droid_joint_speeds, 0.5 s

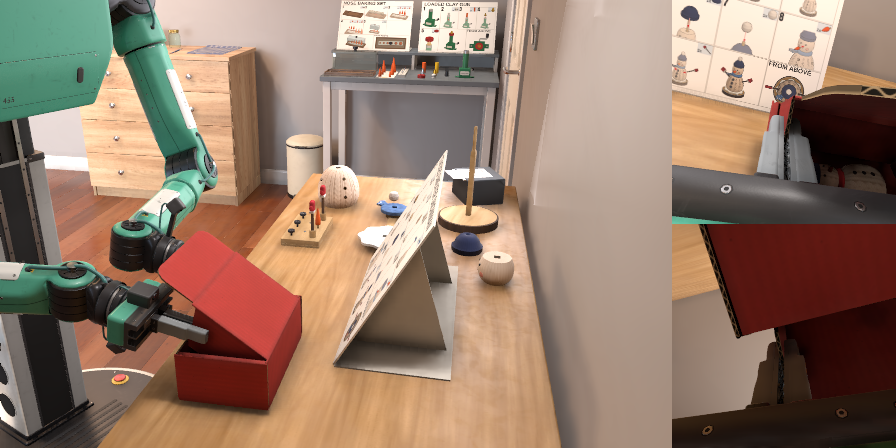R joints 20 34 -50 94 -42 -23 86, 664 -150 117, 92 34 -20, -34 94 6, 2. L joints 21 5 -64 85 -58 -86 92, 592 24 116, 90 40 -20, 42 -91 5, 2. Torso joints 746. Base. Camera 1270 -700 615, -52 77 -38, 83 56 0

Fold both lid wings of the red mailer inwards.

[-0.24, -0.19, 0.35, -0.11, -0.56, 0.30, 0.21, 0.64, 0.00, 0.01, -0.07, -0.09, -0.15, 0.01, 0.09, 0.63, 0.000, 0.000, 0.000, 0.000]
